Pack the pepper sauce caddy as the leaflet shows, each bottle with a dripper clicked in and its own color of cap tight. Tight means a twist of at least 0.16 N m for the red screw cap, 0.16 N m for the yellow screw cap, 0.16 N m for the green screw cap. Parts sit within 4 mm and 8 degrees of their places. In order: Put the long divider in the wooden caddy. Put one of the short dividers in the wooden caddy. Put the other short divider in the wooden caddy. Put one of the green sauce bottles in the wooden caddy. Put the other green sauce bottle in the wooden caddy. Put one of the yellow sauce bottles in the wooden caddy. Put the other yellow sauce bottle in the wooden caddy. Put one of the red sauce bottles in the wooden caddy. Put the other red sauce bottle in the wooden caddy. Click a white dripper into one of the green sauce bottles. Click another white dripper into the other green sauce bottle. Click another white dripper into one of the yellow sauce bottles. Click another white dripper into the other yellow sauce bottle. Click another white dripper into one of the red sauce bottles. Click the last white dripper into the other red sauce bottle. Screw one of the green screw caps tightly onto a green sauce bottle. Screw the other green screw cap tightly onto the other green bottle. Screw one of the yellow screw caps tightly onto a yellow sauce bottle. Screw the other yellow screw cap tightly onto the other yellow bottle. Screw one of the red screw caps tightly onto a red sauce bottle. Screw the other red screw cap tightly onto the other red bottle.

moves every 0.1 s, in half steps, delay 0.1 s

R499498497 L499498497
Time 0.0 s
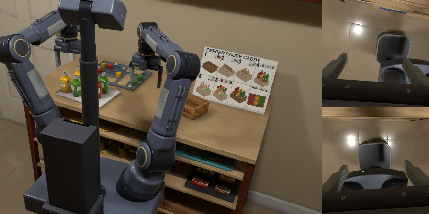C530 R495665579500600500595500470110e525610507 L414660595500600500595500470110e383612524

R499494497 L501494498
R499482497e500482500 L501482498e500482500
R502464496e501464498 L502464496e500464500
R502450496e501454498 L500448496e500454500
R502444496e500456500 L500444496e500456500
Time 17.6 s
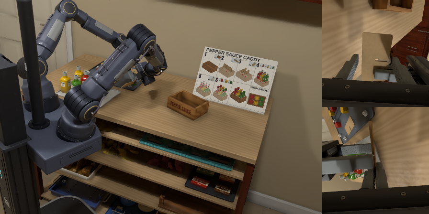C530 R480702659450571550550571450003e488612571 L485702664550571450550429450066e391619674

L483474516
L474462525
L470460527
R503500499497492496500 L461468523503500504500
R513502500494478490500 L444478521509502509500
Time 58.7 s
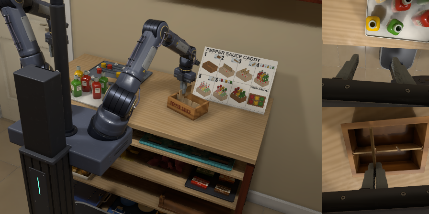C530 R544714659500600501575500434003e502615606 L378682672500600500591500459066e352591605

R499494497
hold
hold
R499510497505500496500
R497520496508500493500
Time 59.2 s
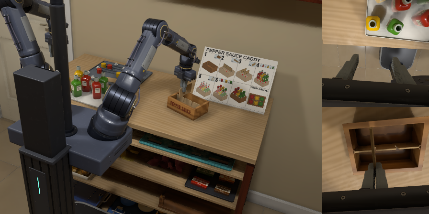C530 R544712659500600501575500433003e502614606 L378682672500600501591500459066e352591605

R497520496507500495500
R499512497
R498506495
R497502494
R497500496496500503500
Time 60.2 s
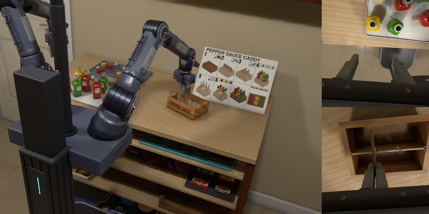C530 R544717659500600500575500433003e502616607 L378682672500600501591500459066e352591605

hold
hold
hold
R501504498
R501508498e495506509
R499512497
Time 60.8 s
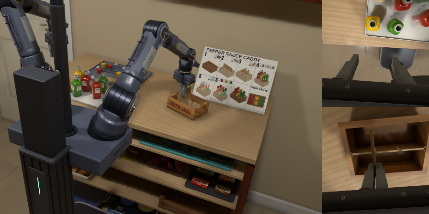C530 R544717659500600500574500433003e503616607 L378682672500600501591500459066e352591605

R499510497
R499512497
R501510498
R499512497
R499510497
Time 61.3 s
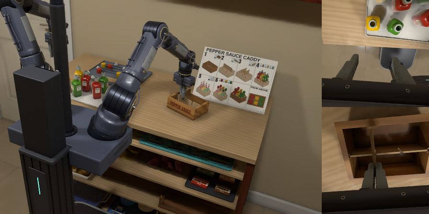C530 R544721659500600500574500433003e502618609 L378682672500600501591500459066e352591605

R499510497
R500510500
R500512500
R499512497
R499512497
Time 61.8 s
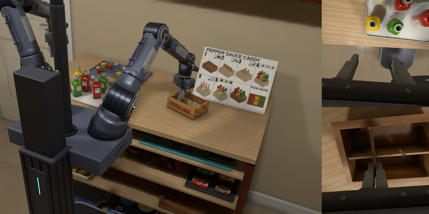C530 R544724659500600500574500433003e503619610 L378682672500600501591500459066e352591605

R499510497
R499510497
R499510497
R501510498
R501510498
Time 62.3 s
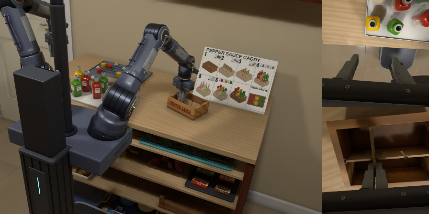C530 R544727659500600500574500433003e503621611 L378682672500600501591500459066e352591605

R499510497
R498510499
R498510499
hold
R501498498
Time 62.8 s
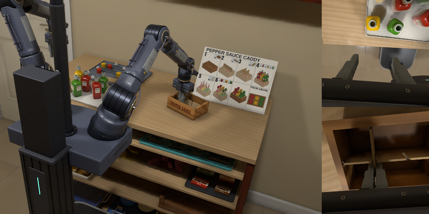C530 R544729659500600501574500433003e504622612 L378682672500600501591500459066e352591605

hold
hold
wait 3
R498498499500500500518
hold
hold
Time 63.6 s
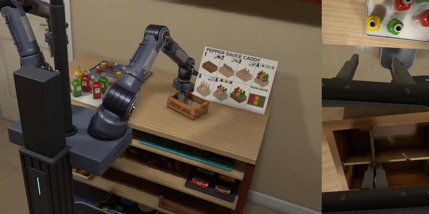C530 R544729659500600500574500433003e504622612 L378682672500600501591500459066e352591605

hold
hold
hold
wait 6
R500472496 L512508515500486500500
R499442493 L525518538500470500500
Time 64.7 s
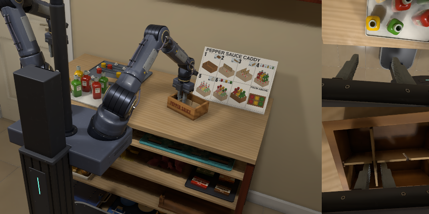C530 R544729659500600500574500433021e504622612 L378682672500600501591500459066e352591605

R495414479500498500500 L543530561500454500500
R491404457500494500500 L552538574500442500500
R484408426500488500500 L561544582501436498500
R478422400500484500500 L564544585501434498500
R473432387500482500500 L567542584503432499500
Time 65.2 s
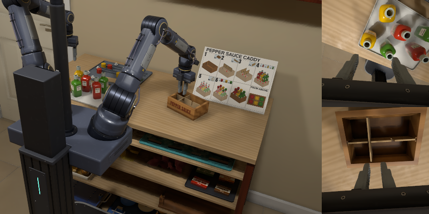C530 R542710651500600501577500436021e500608600 L389690688500600500600500499066e353597627

R472438389499484502500 L567538583502434501500
R472438389497484501500 L570532582500434500500
R470438389497482501500 L573526581501434498500
R469438391498482499500 L574524579503434499500
R469440396498484499500 L577528578503434499500
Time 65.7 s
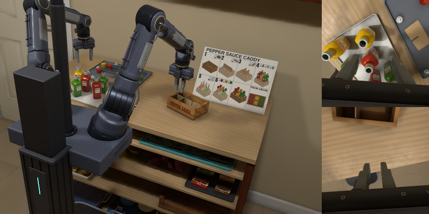C530 R535693623500600501586500449021e496592569 L407700710500600499583500555066e366610650

R475452415497486501500 L581540578503434499500e581574565
R481466441499490502500 L578552575503434499500
R490482468 L576566571500438500500
L564568558501446498500
L540566536503468499500
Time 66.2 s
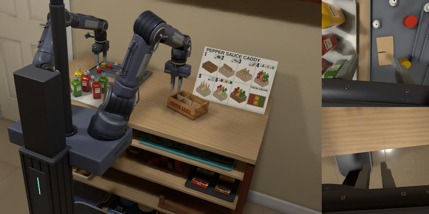C530 R530682604500600501591501458021e497591540 L427711730500600499539501592066e388629666

R499498497498500499500 L517556515
R497496496 L501532503503498499500
hold
hold
hold
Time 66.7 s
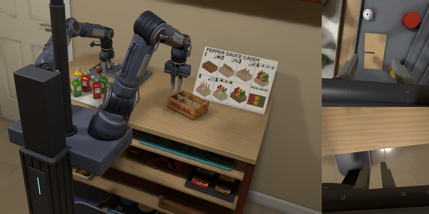C530 R530682604500600500591500458021e497591540 L433723735500600500525500597066e395640670

hold
hold
hold
L496498498
hold
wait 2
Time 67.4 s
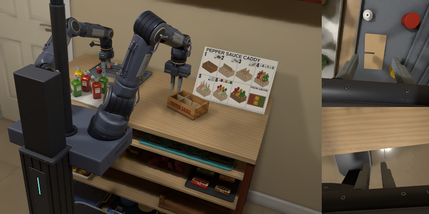C530 R530682604500600500591500458021e497591541 L432723735500600501525499597066e394640670

L498524499
L499550497
L499564497
L498556499
L498544499
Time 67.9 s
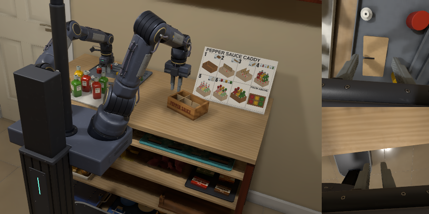C530 R530682604500600500591500458021e497591541 L433733735500600500525500597066e395644671

L498528499500500500500
L498512499
hold
hold
L499498497500500500460
L499498497500500500460
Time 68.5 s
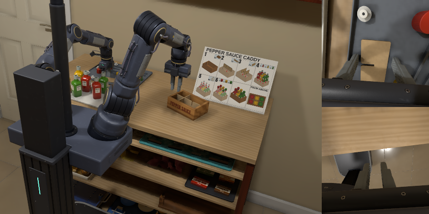C530 R530682604500600500591500458021e497591541 L432738735500600500525500597066e396648672

L499498497500500500460
L499498497500500500460
L499498497500500500490
L498498499500500500490
L498498499500500500490
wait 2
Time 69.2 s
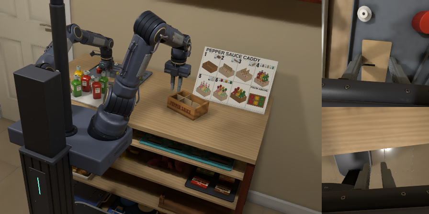C530 R530682604500600500591500458021e497591541 L432738735500600500525500597053e396648672

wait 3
R493496519505504512500 L499470497
R486492544511510522500 L505442496503502499500
R477488574518514534500 L524422485506516497500
R473486590525518542503 L544426467510532494500e490436477
R471482604530522547500 L570434448516548490500e492428471
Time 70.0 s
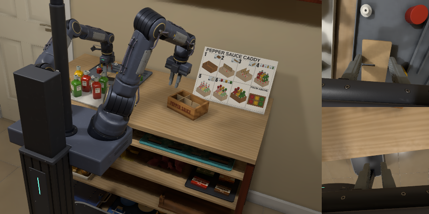C530 R526681615483598510586520453021e496590548 L435727733502600503532497595053e395641670

R469478608531522548500 L584448438519556490500e495438470
R466476609534520547500 L595452430520562488500
R468478601534520543500 L594456432517562484500
R475482579528516533500 L593456429515562481500
R479486557521512525500 L592454426513564480500
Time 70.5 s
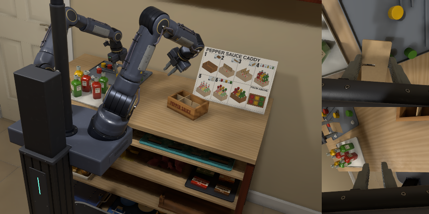C530 R519676642451578540560563451024e500593566 L458714717518597514573477565053e393625662

R488490528511508513500 L591454425513562480500
L593454420512564477500
L591454417508564477500e487512511
L589454416501564476500
L586456416500562475500
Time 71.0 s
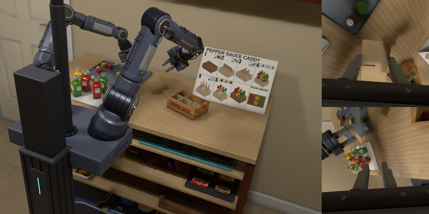C530 R517675647448571547553571452024e502594569 L482703697542590506589457513053e391621660

R498500499 L586454414500562475500
L584452408497564476500
L579452408492562476500
L578454407490562477500
L571456411489560478500
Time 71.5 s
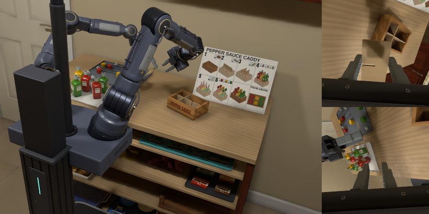C530 R517675648448571547553571452024e502594569 L504691674556579475573439469053e395631665

L556466428490548484500e562552503
L538474448493534487500e550540499
L519486472497518494500e529524497
L504494488
hold
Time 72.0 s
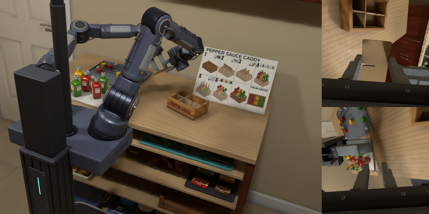C530 R517675648448571547553571452024e502594569 L515684661552571453553429453053e409642666

hold
hold
hold
R496498500
hold
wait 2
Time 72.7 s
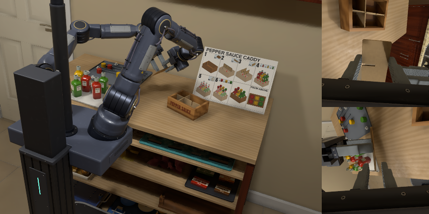C530 R517675648448571547553571452024e502594569 L515684661552571453553429453053e409642666

R485512508
R475526518e495506527
R466534525502500501500e496508534
R470530523
R475528518
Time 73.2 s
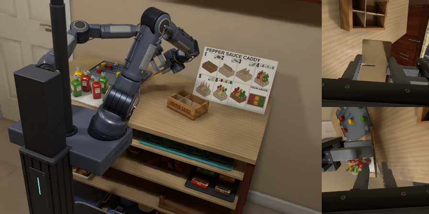C530 R512680652447570548552571453024e501595573 L515684661553571453553429453053e409642666

R479522514
R486514509
hold
hold
R496498498500500500477
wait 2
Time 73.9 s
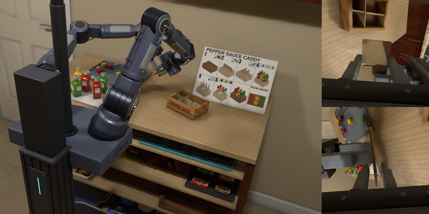C530 R509684654447570548552571453024e501596577 L515684661553571453553429453053e409642666

hold
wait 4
L498498499501500498513
hold
hold
hold
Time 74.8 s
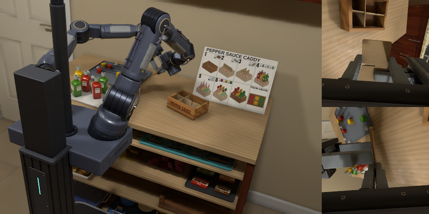C530 R509684655447570548552571453003e501596577 L515684661553571453553429453053e409642666

hold
hold
L491488504
L479474514
L470462523
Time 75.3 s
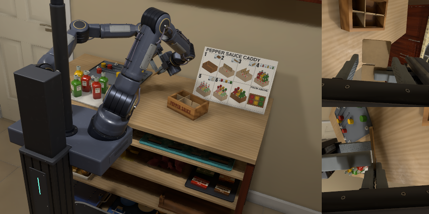C530 R509684655447570548552571453003e501596577 L514683662553571453552429453066e408642666

L470462523
R513504498494500495500 L460470515503498504500
R540516496486500484500 L446488499506496510500
R573530493475500471500 L425502484512492515500
R605544489463500458500 L398508474520488522500
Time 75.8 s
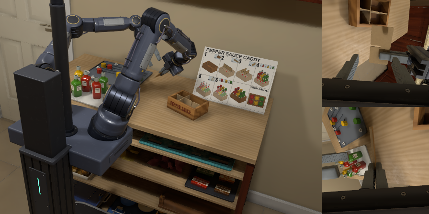C530 R515687654452577543557564448003e501597578 L504677665551574456556433452066e401636666

R622550487457500453500 L379508468522488527500
R631550483454500449500e485544594 L372510465521488529500e417420457
R626554482458500451500e485554594 L374510466520486531500e424426447
R613560482462500456500 L373508463520486531500e431428437
R583566484473500466500 L369508461521486533500e437432426
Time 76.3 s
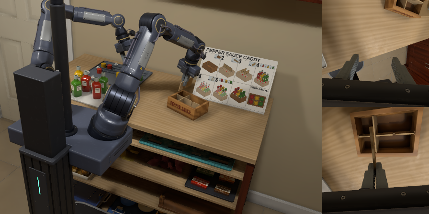C530 R546700651489599509573515434003e499606598 L474680657535591477576458449066e379615657

R541566490487500482500 L368506458521486533500
R512550495 L371506458518486534500
R499524497 L375504458516486533500
R498504499 L392504461514488530500
L416502470510492523500
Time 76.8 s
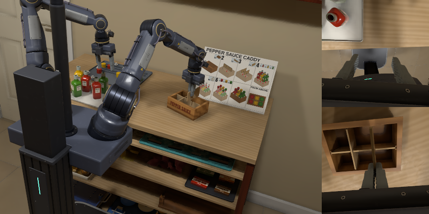C530 R554712649500600500574500433003e499615608 L441682647509599496589490456066e364599635

L447502481505496516500
L478500491
L495498497501500503500
hold
L499498497
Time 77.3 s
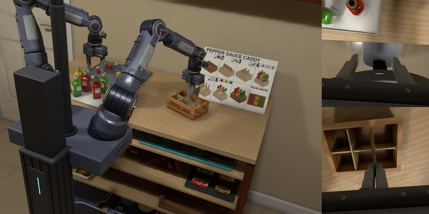C530 R554712649500600500574500433003e499615608 L432682644500600500591500458066e360595627

R498504499502500496500
R496516498506500492500
R497522496508500493500
R497518496
R499508497
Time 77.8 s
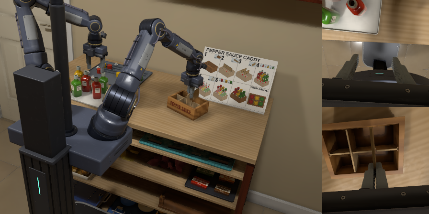C530 R554715649503600504574500433003e499614608 L432682644500600500591500458066e360595627

R496504495
hold
R497500496495500504500
R497502496492500507500
R499506497493500505500
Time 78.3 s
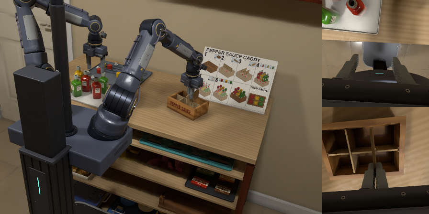C530 R554716649502600503574500433003e499615608 L432682644500600500591500458066e360595627

R499504497496500503500
R499502497
hold
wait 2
R499502497
R499506497
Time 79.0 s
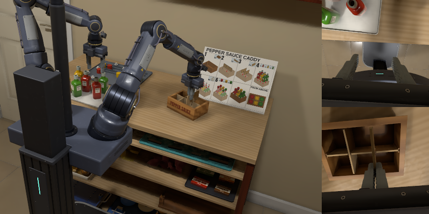C530 R554717649500600500574500433003e500617609 L432682644500600500591500458066e360595627

R498510499
R498510499
R498510499
R498510499
R498510499
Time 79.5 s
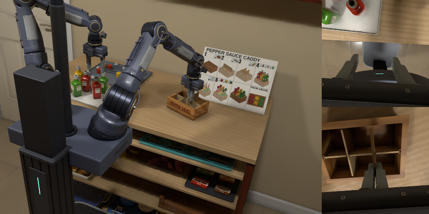C530 R554720649500600500574500433003e501618610 L432682644500600500591500458066e360595627

R499512497
R499512497
R498510499
R498510499
R499510497
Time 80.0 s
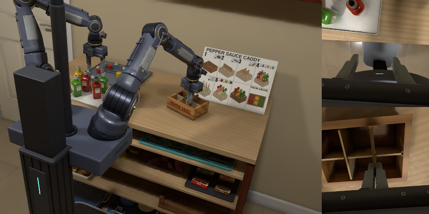C530 R554723649500600500574500433003e502619611 L432682644500600500591500458066e360595627

R499510497
R499510497
R498510499
R498512499
R498510499
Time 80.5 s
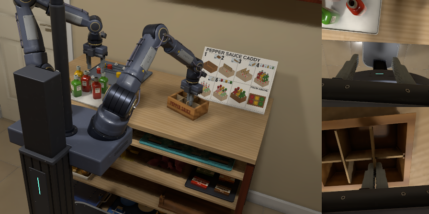C530 R554726649500600500574500433003e502621612 L432682644500600500591500458066e360595627

R498510499
R498510499
R499510497
R499510497
R499508497
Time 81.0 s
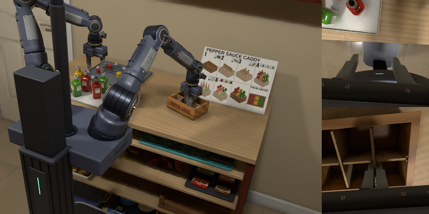C530 R554729649500600500574500433003e503623613 L432682644500600500591500458066e360595627

hold
hold
R498498499
hold
hold
hold
R499498497500500500517
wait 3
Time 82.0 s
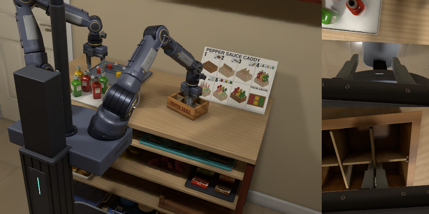C530 R554730649500600500574500433004e503623613 L432682644500600500591500458066e360595627

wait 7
R501498498
hold
hold
hold
R498474499 L478498511
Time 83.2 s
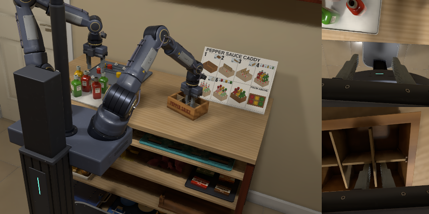C530 R554730649500600500574500433020e503623613 L432682644500600500591500458066e360595627

R495446502500498500503 L456500529
R471420512500492500500 L427500545
R444416525500484500506 L411500555
R413434541500474500500 L401498561
R394456553500466500508 L395500563
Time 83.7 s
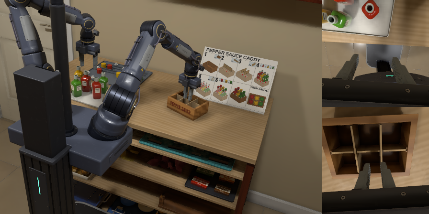C530 R549716652500600500578500437021e498615609 L419682652500600500591500458066e354594618

R382472558500462500500e436482505 L393500559500500500500
R381474555500464500504e438488506 L393500555
R381476551500464500500e441490505 L394498551
R380476548499464502503e446492504 L400498545
R379476550499464502500e447496506 L419498534
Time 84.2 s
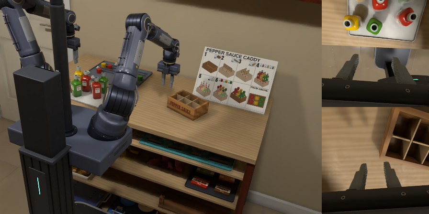C530 R520708666501600500593499464033e482610609 L392682667501600500591499458066e352592608

R378476549500464500503e448500504 L442500524
R380476544502464501500e450502505 L471500512
R379474541502464501503
R378474540500464500500
R375474541500464500500
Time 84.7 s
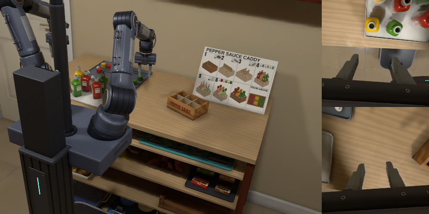C530 R489702678500600500600500496042e469609610 L379683673501600500591499458066e352591607

R374476538500464500500
R376476535501464503500
R375476532501464503500
R378476531500466500503e450536519
R379480529500466500500e446544521
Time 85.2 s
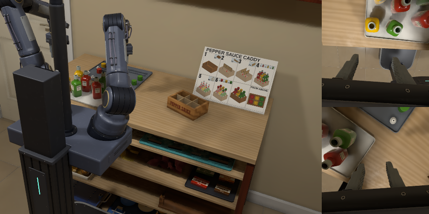C530 R456695688500600500596500528042e457614613 L379683673501600500591500458066e352591607

R385490526500466500500
R426516516502478501500
R469538504
R496532498 L502498496
hold
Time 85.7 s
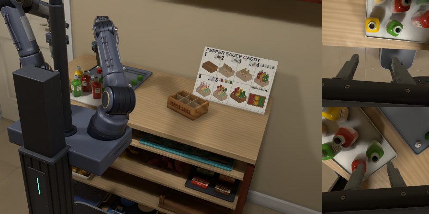C530 R433697694501600500587499549045e447623618 L379683673501600500591500458066e352592607

hold
R501498498
hold
hold
R504498497 L504498497
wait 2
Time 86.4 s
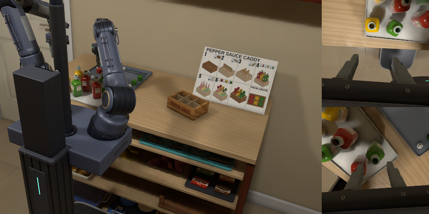C530 R433699694500600500588500548045e447624618 L379683673501600500591500458066e352592607

L502498496
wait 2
R501518494
R502536492
R502548492
R502546496
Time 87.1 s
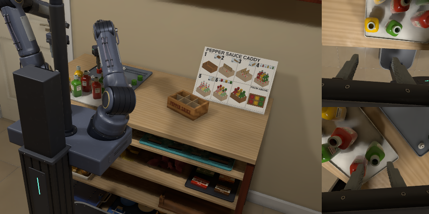C530 R434702693500600500588500548045e447624618 L380683673501600500591500458066e352592607

R502542496
R502534496
R500522496
hold
hold
